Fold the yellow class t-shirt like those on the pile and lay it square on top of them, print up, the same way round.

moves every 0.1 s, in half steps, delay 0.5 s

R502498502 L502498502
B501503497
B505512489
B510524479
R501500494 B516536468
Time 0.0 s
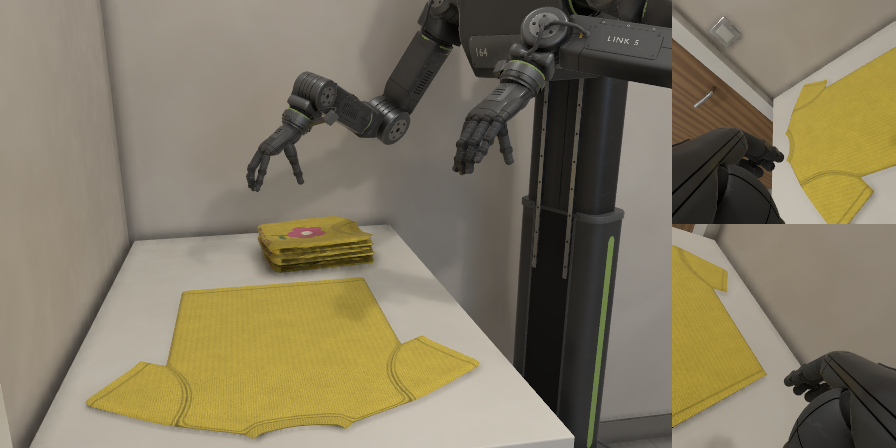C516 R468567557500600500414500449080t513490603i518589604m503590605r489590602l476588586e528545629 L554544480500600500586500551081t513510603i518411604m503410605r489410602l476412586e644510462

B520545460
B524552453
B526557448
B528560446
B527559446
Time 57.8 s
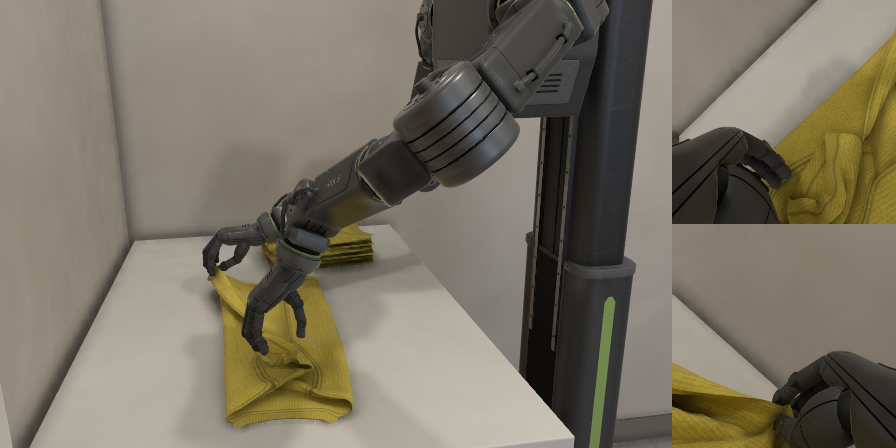C516 R440604530451587491415450485000t511542600i520548605m503551605r490544602l477546592e543564579 L477602455521598503596479518042t513488605i518433605m503434605r489434602l477433592e529520402

L502518500
hold
L502508500
hold
hold
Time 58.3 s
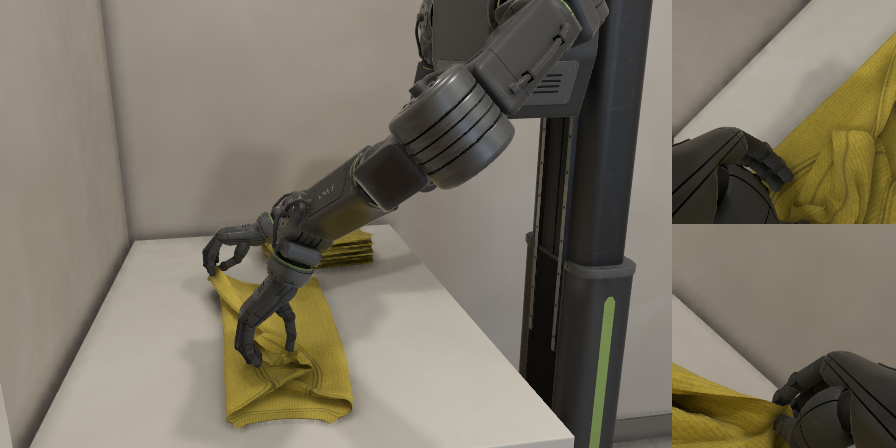C516 R440604530451587491415450485000t511542600i520548605m503551605r490544602l477546592e543564579 L475607453521598503596479517036t513485604i518436605m503436605r489436602l477434592e528521403

hold
L502498500
Lt500498500i500502500m500502500r500502500l500502500
L504498501t500493500i500503500r500506500l500506500
L506498501t501486498i500507499m500503499
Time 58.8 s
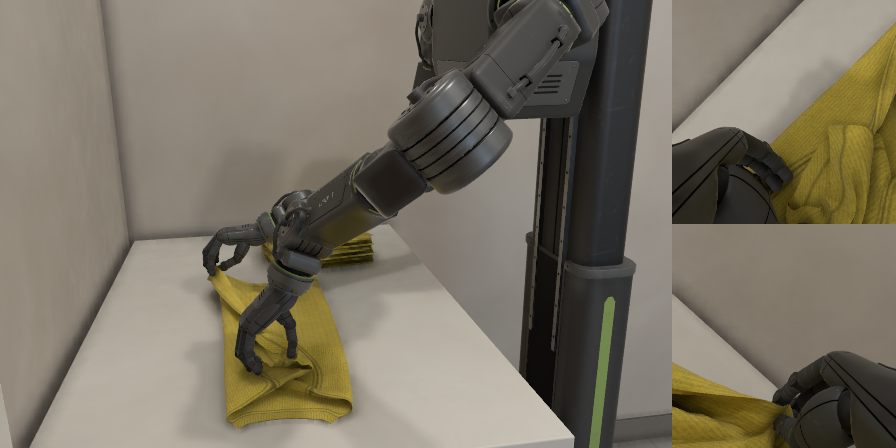C516 R440604530451587491415450485000t511542600i520548605m503551606r490544602l477546592e543564579 L475609453521598503596479517037t513485604i518436605m503436605r489436602l477434592e528522404

Lt501482496i500509498m500505499r500505500l500505500
L508500502t501484496i500509498m500506499r500504500l500504500
L508500502i500507499m500506499r500504500l500504500
L508500502t500494499i500505500m500505500r500504500l500504500
L508500502t500496499i500504500m500504500r500504500l501504500
Lt499511504i500496502m500499501r500501500l501501500
L508500502t499510504i500496502m500498501r500502500l500503500
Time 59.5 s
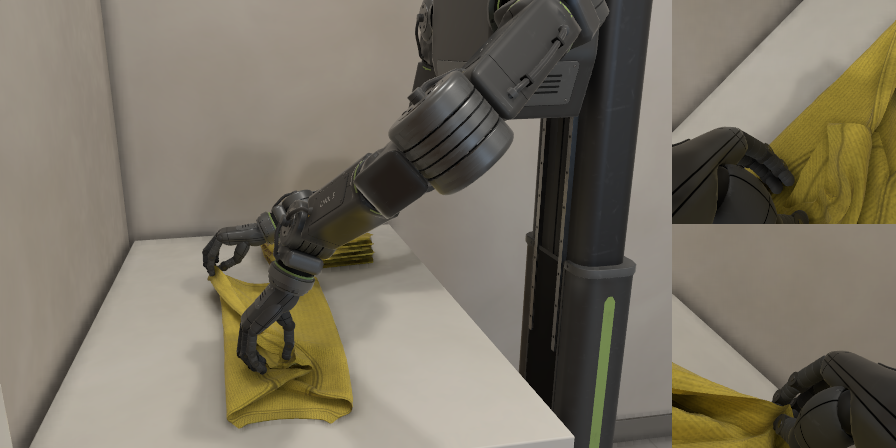C516 R440604530451587491415450485000t511542600i520548605m503551606r490544602l477546592e543564579 L475609453521598503596479517015t514470602i518444604m504441604r489442602l476440592e528522404

Li500498501m500501501l500501500
L508498502t500501501m500500501r500504500l500504500
L508498502t501491498i500505499m500503500
L508500502t501484495i500508498m500504499r500503500l500503500
L507500504t501485494i500508497m500505498r500502500l500502500
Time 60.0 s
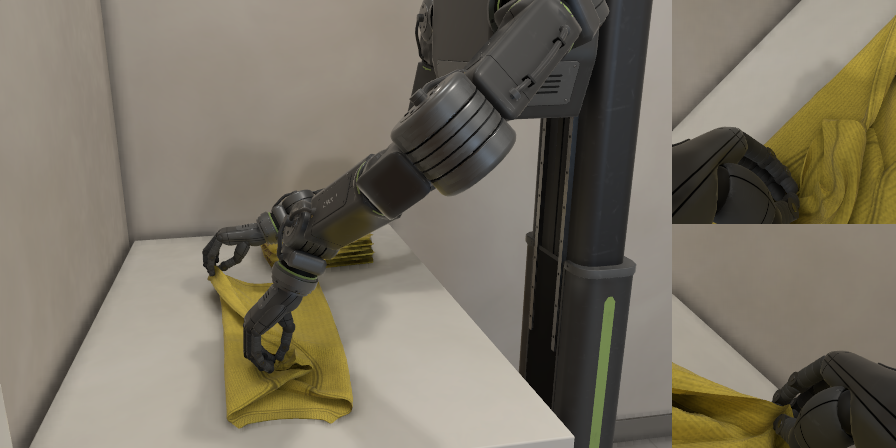C516 R440604530451587491415450485000t511542600i520548605m503551605r490544602l477546592e543564579 L477609453521598503596479517008t513467602i518448604m504446604r489447602l477445592e529522403

L507500504t501490496i500506498m500504499r500502500l500502500
L507500504t500497499i500503499r500502500l500502500
L508500502t499507504i500500501m500502501r500505500l500505500
L508500502t499506504i500500501m500502501r500506500l500505500
Lt500504503i500501501m500503501r500506500l500506500
